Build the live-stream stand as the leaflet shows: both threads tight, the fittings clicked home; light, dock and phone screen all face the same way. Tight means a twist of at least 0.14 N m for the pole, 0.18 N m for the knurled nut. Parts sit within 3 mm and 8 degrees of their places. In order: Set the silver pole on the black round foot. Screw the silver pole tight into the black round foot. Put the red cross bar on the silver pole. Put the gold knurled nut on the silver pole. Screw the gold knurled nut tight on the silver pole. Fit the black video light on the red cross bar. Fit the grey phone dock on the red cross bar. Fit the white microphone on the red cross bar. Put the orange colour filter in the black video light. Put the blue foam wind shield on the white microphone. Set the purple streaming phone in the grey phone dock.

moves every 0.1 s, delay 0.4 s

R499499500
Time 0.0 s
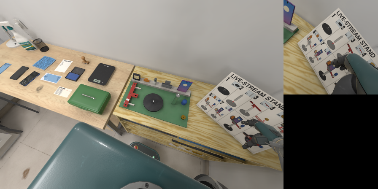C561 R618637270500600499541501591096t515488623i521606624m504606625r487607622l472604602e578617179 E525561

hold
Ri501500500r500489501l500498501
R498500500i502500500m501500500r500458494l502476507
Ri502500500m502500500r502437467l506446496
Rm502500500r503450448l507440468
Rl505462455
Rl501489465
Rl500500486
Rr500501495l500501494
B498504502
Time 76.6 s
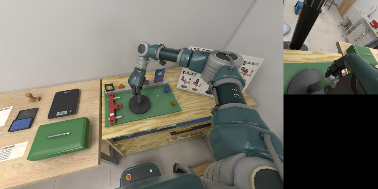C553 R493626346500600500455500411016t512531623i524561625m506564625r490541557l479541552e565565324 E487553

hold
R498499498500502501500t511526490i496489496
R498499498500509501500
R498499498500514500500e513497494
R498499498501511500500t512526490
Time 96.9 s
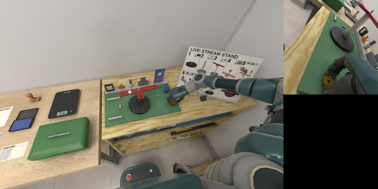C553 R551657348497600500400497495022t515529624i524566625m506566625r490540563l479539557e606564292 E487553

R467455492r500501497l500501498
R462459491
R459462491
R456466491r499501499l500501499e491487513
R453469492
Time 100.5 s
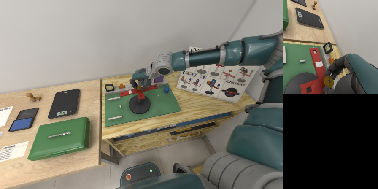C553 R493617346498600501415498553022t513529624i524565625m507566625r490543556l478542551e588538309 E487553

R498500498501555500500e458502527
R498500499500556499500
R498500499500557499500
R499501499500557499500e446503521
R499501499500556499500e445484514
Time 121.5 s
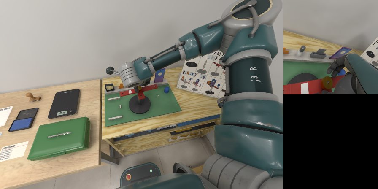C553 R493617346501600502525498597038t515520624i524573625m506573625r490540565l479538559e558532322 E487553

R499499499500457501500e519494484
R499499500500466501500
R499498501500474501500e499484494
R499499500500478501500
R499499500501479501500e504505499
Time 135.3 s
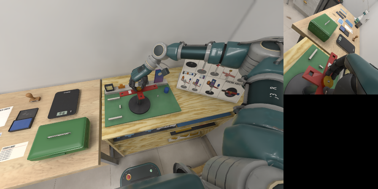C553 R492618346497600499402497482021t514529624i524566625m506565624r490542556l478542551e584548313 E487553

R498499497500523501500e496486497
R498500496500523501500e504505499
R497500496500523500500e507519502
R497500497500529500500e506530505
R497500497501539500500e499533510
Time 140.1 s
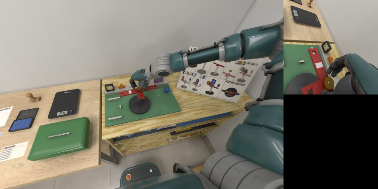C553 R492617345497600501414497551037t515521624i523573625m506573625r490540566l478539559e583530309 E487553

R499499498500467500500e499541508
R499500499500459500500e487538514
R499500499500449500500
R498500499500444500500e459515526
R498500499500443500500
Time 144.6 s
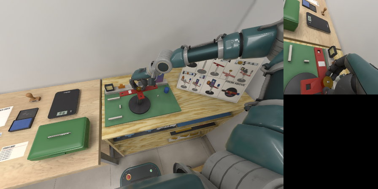C553 R492618346497600501408497539022t514528624i524565625m506564625r490543556l478542551e584532309 E487553

R498499498501540499500e491530514
R498499498501547499500
R498499498501535500500
R497499498501515500500
hold
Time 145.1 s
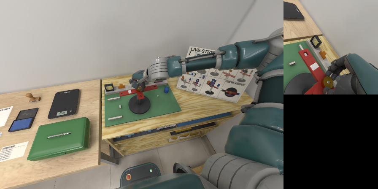C553 R492618346498600502441497580021t513528624i524565625m506564625r490543556l478542551e586541311 E487553

R498499498t508514497m500494498
Rt507511497i499495498m500495498
Rt503505499i500498499m500498499
Rt500499500i500501500m500501500
Rt500499500
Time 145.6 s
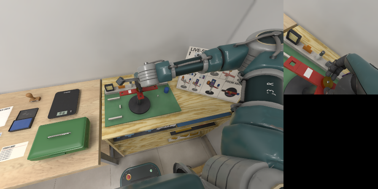C553 R492618346499600503477497597021t512528624i523565625m506563625r490543556l478542551e579546317 E487553

Rt500498500i500502500m500502500
Rt501498500i500502500m500502500
Rt501496500i500505500m500505500
Rt502494500i500506500m500508499r500499502l500500503
Rt502496500m500506500r500498506l501498505
Rt502498500r500499504l501497506
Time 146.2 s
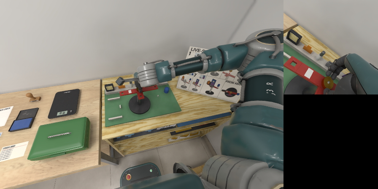C553 R492618346499600503476497597026t511526624i524566625m506566625r490543556l478542551e579546317 E487553

R500500499500499500500r500499506l500499503
R499499498500484500500r500499505l500500502
R499498498500464499500r500498503l500500502e526497482
R501497499500457500500r500500502
R501498499500461500500r500500501e516488485
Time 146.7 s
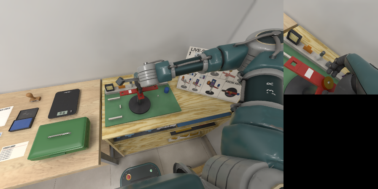C553 R492618346499600503476497597038t514520624i524573625m506573625r490541561l478540556e579546317 E487553

R499499499500464500500l501500501
R498499500500467501500
R499500500500471501500
R499501500500472500500e503513501
R499502499500476500500e505525502
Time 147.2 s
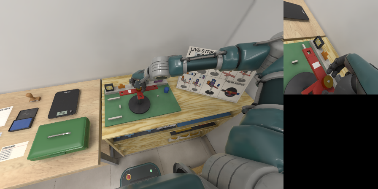C553 R492617346499600502425498566038t514520624i524573625m506574625r490540566l478540559e587543310 E487553

R499501498500486501500
hold
hold
hold
hold
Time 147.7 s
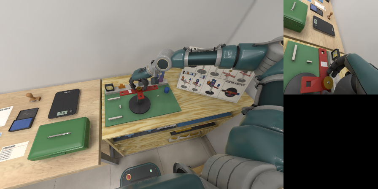C553 R492618346497600500403497523038t514520624i524573625m506574625r490540566l479540559e589546310 E487553

hold
R500500499
hold
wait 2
Rt501504500i500497500m500496500
Rt501509500i500491500m500490500
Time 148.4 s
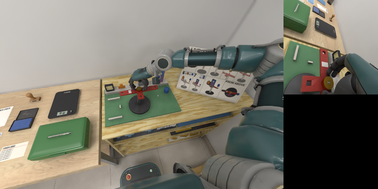C553 R492618346496600501402496522038t514520624i524573625m506574625r490540566l479540559e589547310 E487553

Rt501511500i500489500m500489500
Rt500502500i500499500m500499499
Rt501513496i499496498m500495497r500500498l500500499
Rt503526490i498490496m500488494r500500497l500500497
Rt504533486i498485495m500484493
Rt503531487r500500497l501501498
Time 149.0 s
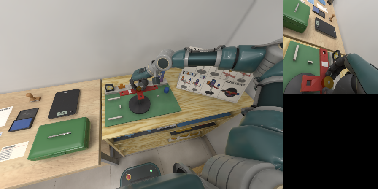C553 R492618346496600501402496522024t515527624i524565625m506566626r490540566l479540559e589547310 E487553

Rt503531487i498484495m499483493r500500497l501501498
Rl501501498
R499499499r500500497l500500498
Rt503532486l500500498
Rr500501497l500500498
hold
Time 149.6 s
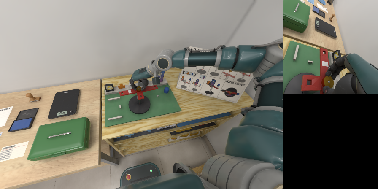C553 R492618346496600500402496522020t515529623i524564624m506565624r490540561l479541555e589547310 E487553

Rm500485494r500501498l500501498
R498499499500503500500
R498499499500510500500
R499500499500516500500r500502499
R499500499501519500500
R499500499501519499500e499492499
R498500499500519500500
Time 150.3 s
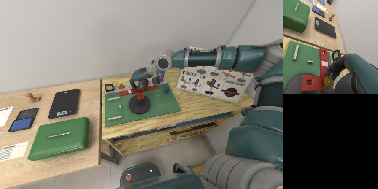C553 R492618346496600500403496523020t515530623i524564625m505564625r490541557l478542551e589547310 E487553

R498499500500517500500t509532487m500484493
R499499500500510500500
hold
Rt511532486
hold
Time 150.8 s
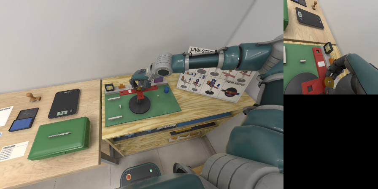C553 R492618346497600502415497552019t510530623i525563624m506565625r490543556l478542551e589544309 E487553

R499500499501503500500
R499500499500511500500t512533486
R499499499500514500500
R499499500500509500500e499499501
hold
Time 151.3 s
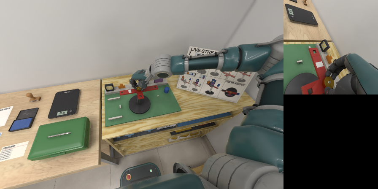C553 R492618346497600502419497559020t511530623i525563624m506565625r490543556l478542551e589544309 E487553

Rt513533485i496485494
hold
R498500498501503499500
R498500498500511499500
R498499498500514500500
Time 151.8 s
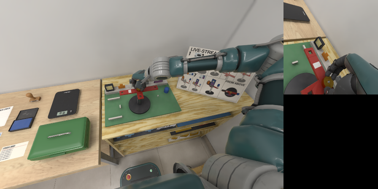C553 R492618346497600502429497570019t512530623i525564625m506564625r490543556l478542551e588545310 E487553

R498499498500509500500
hold
Rt513533485i498484494
hold
R498500498500504500500
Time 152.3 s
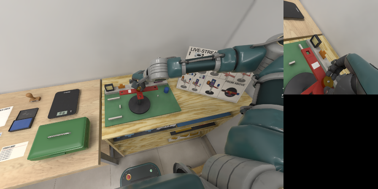C553 R492618346498600502437497578019t512530623i523564624m506563625r490543556l478542551e587545311 E487553

R497499498500511500500
R497499498501514500500
R497499499501509501500
Rt515534485m499486494
R498499499500501500500
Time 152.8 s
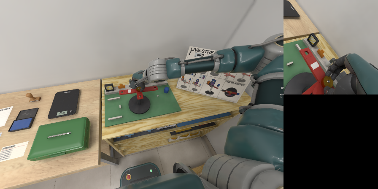C553 R492618346498600502442497581019t513530623i524564624m506563624r490543556l478542551e586546311 E487553

hold
R497499499500504500500
R497499498500511500500
R497499498500514500500t516534484i497484494e492498506
R497499499500509500500
hold
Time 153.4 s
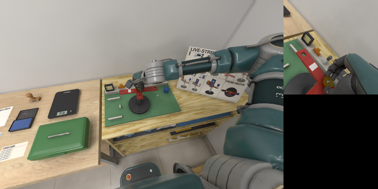C553 R492618346498600503450496587019t512530623i524564624m506563624r490543556l478542551e584546313 E487553

hold
R497499499500509500500t517534484
R497499499500515500500
R497499498501512500500
hold
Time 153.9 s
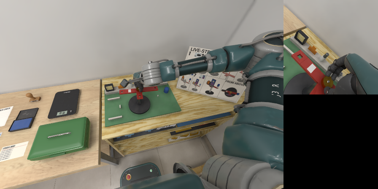C553 R492618346499600503463497593019t512530623i524564624m506563625r490543556l478542551e582546315 E487553

R497499499
hold
Rt515527490i497487496m499490496
Rt505509498i499496499m500496499
Rt500499500i500501500m500501500
